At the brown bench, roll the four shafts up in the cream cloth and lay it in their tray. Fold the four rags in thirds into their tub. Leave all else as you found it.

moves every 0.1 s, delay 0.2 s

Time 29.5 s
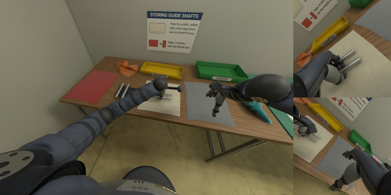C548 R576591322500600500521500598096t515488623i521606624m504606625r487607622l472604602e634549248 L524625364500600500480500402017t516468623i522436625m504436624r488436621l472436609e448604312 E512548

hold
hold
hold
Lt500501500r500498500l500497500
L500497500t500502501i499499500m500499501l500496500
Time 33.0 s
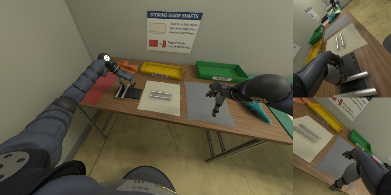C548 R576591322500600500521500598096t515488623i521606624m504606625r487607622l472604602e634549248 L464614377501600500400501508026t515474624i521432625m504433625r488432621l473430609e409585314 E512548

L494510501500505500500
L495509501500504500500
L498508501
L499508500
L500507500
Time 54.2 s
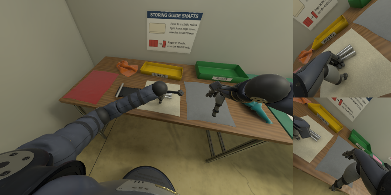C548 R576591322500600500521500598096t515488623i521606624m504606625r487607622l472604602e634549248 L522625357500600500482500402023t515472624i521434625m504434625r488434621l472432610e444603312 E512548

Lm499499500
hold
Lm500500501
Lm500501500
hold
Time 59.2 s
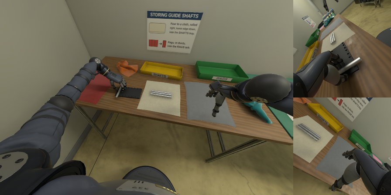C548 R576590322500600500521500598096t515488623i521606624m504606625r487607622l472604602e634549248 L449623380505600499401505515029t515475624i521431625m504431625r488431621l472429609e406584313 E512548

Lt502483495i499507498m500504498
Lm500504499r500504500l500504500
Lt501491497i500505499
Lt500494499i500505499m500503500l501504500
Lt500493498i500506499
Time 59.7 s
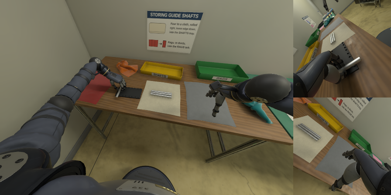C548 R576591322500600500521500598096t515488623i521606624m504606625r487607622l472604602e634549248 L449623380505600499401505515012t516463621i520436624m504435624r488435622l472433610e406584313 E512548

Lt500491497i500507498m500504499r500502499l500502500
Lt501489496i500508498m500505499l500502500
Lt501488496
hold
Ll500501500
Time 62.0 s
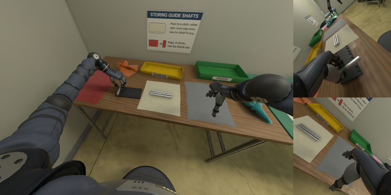C548 R576591322500600500521500598096t515488623i521606624m504606625r487607622l472604602e634549247 L454615379505600500400505505010t517463622i520437625m504438625r487439621l472439609e404583311 E512548

L530500490500483500500
L529499490500483499500
L529499490500483499500
L529499489500483500500
L530499489500482500500
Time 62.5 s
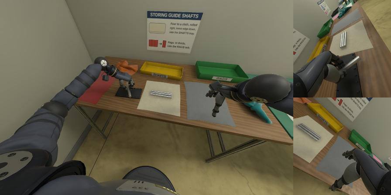C548 R576591322500600500521500598096t515488623i521606624m504606625r487607622l472604602e634549247 L470615373505600501404505474010t517463622i520437625m504438625r487439621l472439609e401588307 E512548

L530499490500482500500
L530500490500483500500t499487496i500510497r500502500
L529500490500483499500
L529499490500483499500
L529499490500483500500t500485495m500506498r500502499l500501500
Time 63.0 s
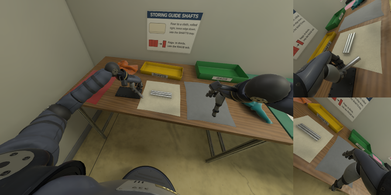C548 R576591322500600500521500598096t515488623i521606624m504606625r487607622l472604602e634549248 L484615369504600502415505447010t516463623i521437625m504438625r487439622l472439609e403591307 E512548

L530499490501483500500
L530499490500482500500
L530499490500482500500
L529499490500483500500
L529500489500483500500
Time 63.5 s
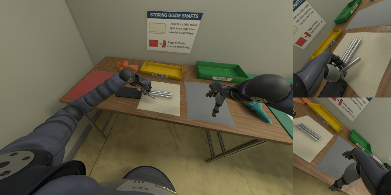C548 R576591322500600500521500598096t515488623i521606624m504606625r487607622l472604602e634549248 L501615363503600504439505421010t516463623i521438625m504438625r487440621l472440609e416596311 E512548

L529499490500483500500
L530499490500483500500t500484494i500510498m500506498r500500501l500501500
L529500491500484501500
L521505493500487501500
L513510496500490500500t501493497i500505498m500503499r500503499
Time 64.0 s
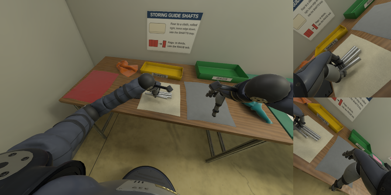C548 R576591322500600500521500598096t515488623i521606624m504606625r487607622l472604602e634549248 L517615358502600505466505406000t515454620i521443624m504442624r487440622l472441609e436600314 E512548

L508513497500491500500t502494498i500506498m500502500r500504499
L508513498500493500500t500512504i500497501m500496502r500502500
L505511500500496500500t500504502i500501500m500498501
L502509501t500509504i500499502m500500502
L500509501t500500501i499500500m500500501
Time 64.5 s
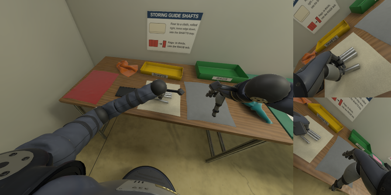C548 R576591322500600500521500598096t515488623i521606624m504606625r487607622l472604602e634549248 L522620357501600505480505402001t515458622i521443624m504442624r487443622l472441609e443603312 E512548

L500508501t501491497i499504498m500503499
L500507501t501491497i500505498r500505500l500504500
L500507501t500496499i500501500m500503499r500502499
L499508502r501503499
L499509502t501498499r501503499
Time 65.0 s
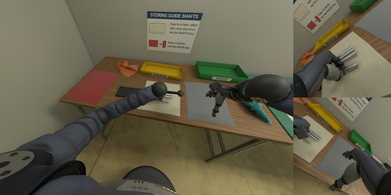C548 R576591322500600500521500598096t515488623i521606624m504606625r487607622l472604602e634549248 L523622358502600506480506402000t515457623i521445624m504441625r487443623l472443610e443604312 E512548

L499509501t501500500i500499500m500502499r500501500l500499500
Lt500505501i500497501m500499500r500497500l500495500
Lt500508502i501496501m500498500r500496500l501494500
Lt500508502i501496501m500498500r500495500l500494500
Lt500505501m500499500l500496500
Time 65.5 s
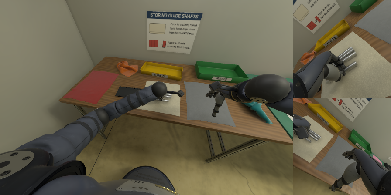C548 R576591322500600500521500598096t515488623i521606624m504606625r487607622l472604602e634549248 L523623358501600506480506402008t515463624i521441625m504440625r488442622l472441609e443604312 E512548

Lt500504500i500498500m500498500r500496500l500496500
Li500498500
hold
Lt500503500i499500500
Lt500505500i500499500m500498500r500498500l500498500
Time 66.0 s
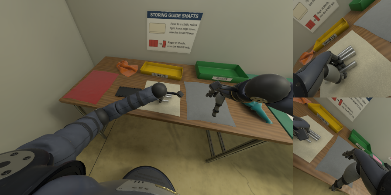C548 R576591322500600500521500598096t515488623i521606624m504606625r487607622l472604602e634549248 L522625358501600505480505402017t515469624i521437626m504437626r488437622l473435609e443604311 E512548

Li500499500
Lt500506500i500497500m500497500r500497500l500496500
hold
Lt501505500
hold
Lm500499500
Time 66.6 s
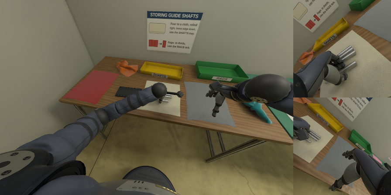C548 R576591322500600500521500598096t515488623i521606624m504606625r487607622l472604602e634549248 L522625358501600505480505402024t515473624i521434626m504434626r487433622l473432609e443604311 E512548

Lt500501501
hold
Lt500500501
Lt499499500
Lt499496500i500503500m500504500r500503500l500503500
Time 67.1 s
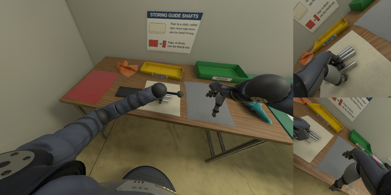C548 R576591322500600500521500598096t515488623i521606624m504606625r487607622l472604602e634549248 L522625358501600505480505402026t516475625i521434626m504433626r487433622l473431609e443604311 E512548

Lt500495499i500503499m500502499r500507500l500507500
Lt501486497i500508498m500504499
Lt502477493i500512497m500506498r500505500l500505500
Lt502479493i500511497
Lt501487496i499508498r500504499l500502500
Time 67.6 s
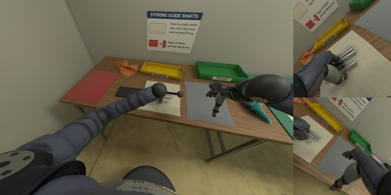C548 R576591322500600500521500598096t515488623i521606624m504606625r487607622l472604602e634549248 L522625358501600505480505402014t516467623i521439625m504437625r487439622l472438609e443604311 E512548

Lt501487495i499510497l500502500
Lt502479491i499514495m501506498r501505498
L499500499t502478491
Lt502477491i499516495m501507498l500502500
Li499516494
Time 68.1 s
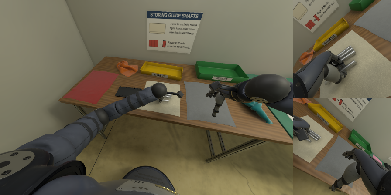C548 R576591322500600500521500598096t515488623i521606624m504606625r487607622l472604602e634549248 L522625358501600505480505402010t516464623i521439625m504439625r488441622l472441610e443604311 E512548

Lr500503499
Lt501478490i500517494m500507497
L502500499
L504500499
L504500499
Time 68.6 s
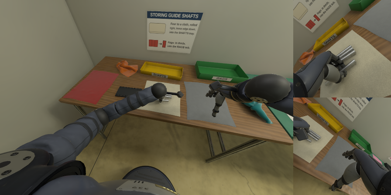C548 R576591322500600500521500598096t515488623i521606624m504606625r487607622l472604602e634549248 L522625358501600505480505402010t517464623i521439626m504440625r488442622l472443610e443604311 E512548

L504500500
L504500499e503497502
L504500499
L504500499
L504500499
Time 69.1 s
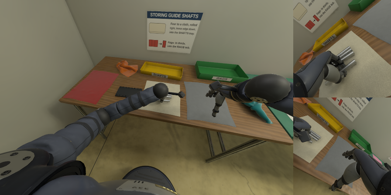C548 R576591322500600500521500598096t515488623i521606624m504606625r487607622l472604602e634549248 L524625357501600505480505402010t517464623i522439626m504440625r488442622l472443610e444604312 E512548

L504500499
L504499499t500483494i499512496m500505498r500501500
L502500500t500494498i500504499m500502499
Lt500501500i500499500m500499500r500499500l500499500
Lt500501500i500498500m500498500r500498500l500498500
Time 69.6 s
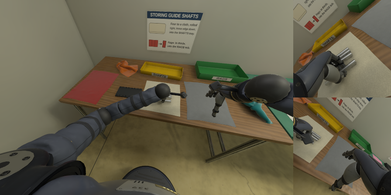C548 R576591322500600500521500598096t515488623i521606624m504606625r487607622l472604602e634549248 L527625357501600505480505402010t517464623i522439626m504439625r488441622l472443610e446604312 E512548

Li500500499m500499500r500499500l500499500
Lt500501500i500499500m500499500r500498500l500498500
Lt500502500i500498500m500498500r500498500l500497500
hold
Lt500503500i500496500m500497500r500495500l500495500
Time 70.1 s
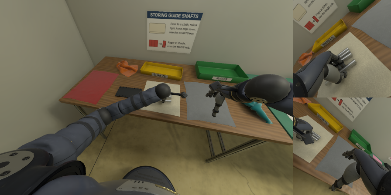C548 R576591322500600500521500598096t515488623i521606624m504606625r487607622l472604602e634549248 L526625357501600505480505402015t517467623i522436626m504438625r488439622l472440610e446604312 E512548

L500500500t499504501i500498500r500495500l500492500
Lm500498500
Lt499503501i499501500
Lt499502500
Lt499502500
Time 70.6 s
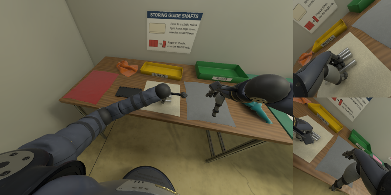C548 R576591322500600500521500598096t515488623i521606624m504606625r487607622l472604602e634549248 L526625357501600505480505402022t516471624i522433626m504434625r488434622l472431610e446604312 E512548

Lt499502500
hold
hold
L500496500
L500491499
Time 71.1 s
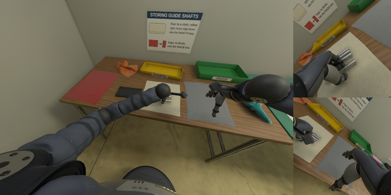C548 R576591322500600500521500598096t515488623i521606624m504606625r487607622l472604602e634549248 L526625357501600505480505402024t515473624i521434626m504434625r487433622l472431610e446604312 E512548

L500488499
L500489499
L500489499
L497489498t500501500i500498499m500498500r500498500l500499500
L484493495500502500500
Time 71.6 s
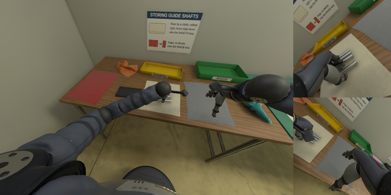C548 R576591322500600500521500598096t515488623i521606624m504606625r487607622l472604602e634549248 L526621357501600505480505402024t515473624i521434626m504434625r487433622l472431610e447602313 E512548

L469497492499505500500t500503500i500497500m500497500r500497500l500497500
L461499490499506501500
L461498490499506501500t500503500i500497500m500498500r500497500l500497500e458500494
L462499490498507500500
L462498490498507500500t500503500i500497500m500497500r500497500l500497500
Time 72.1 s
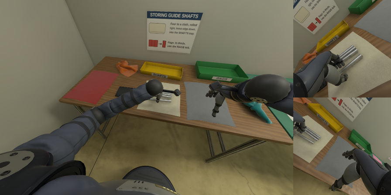C548 R576591322500600500521500598096t515488623i521606624m504606625r487607622l472604602e635549248 L514617353501600504474504404030t515476624i521431625m504431625r487430622l472428610e432603311 E512548

L462499490498506501500
L464499491499506501500
L476503494
L489507496
L496509498
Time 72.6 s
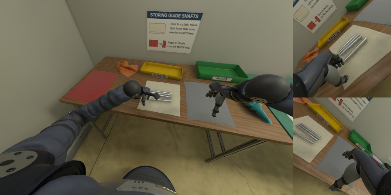C548 R576591322500600500521500598096t515488623i521606624m504606625r487607622l472604602e634549248 L494617348501600502463502407036t515479624i521428625m504427625r487427622l472425610e412602305 E512548

L497508499
L498505499
hold
L500500500
hold
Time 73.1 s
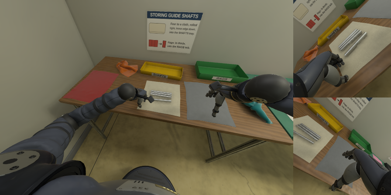C548 R576591322500600500521500598096t515488623i521606624m504606625r487607622l472604602e634549248 L492621347500600502463502407036t515479624i521428625m504427625r487427622l472425610e410603302 E512548

hold
R498500500500500501500
R495502499499500504500
R490504497498501507500
R485505496497501511500
R479505495496502515500
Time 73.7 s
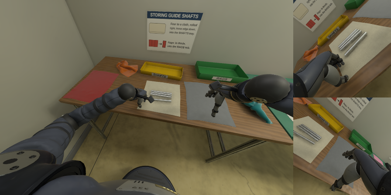C548 R574591322496600499521502598096t515488623i521606624m504606625r487607622l472604602e634550248 L492620347500600502463502407036t515479624i521428625m504427625r487427622l472425610e410602302 E512548

R474505494495503520500
R468503493493503524500e500502499 Le500501500
R465500492491505527500
R462496491490507531500
R460491491488509534500
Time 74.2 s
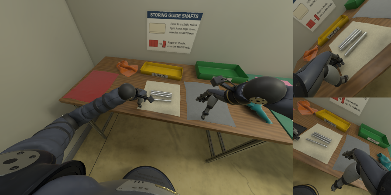C548 R561593319467594492522516596096t515488623i521606624m504606625r487607622l472604602e634551247 L492620347500600502463502407036t515479624i521428625m504427625r487427622l472425610e410603303 E512548

R461484493485511537500e501506498
R462477496482513540500 Le498498501
R466470500480516543500
R473464505477519545500
R483460512474521546500
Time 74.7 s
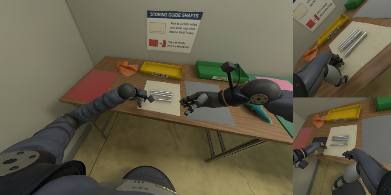C548 R536583315412545484515557581096t515488623i521606624m504606625r487607622l472604602e635555247 L492620347500600502463502407036t515479624i521428625m504427625r487427622l472425610e410602303 E512548

R494458520471522548500
R505461528469524549500
R517465535466525549500e500508496
R528470539464526551500
R536477542462526552500
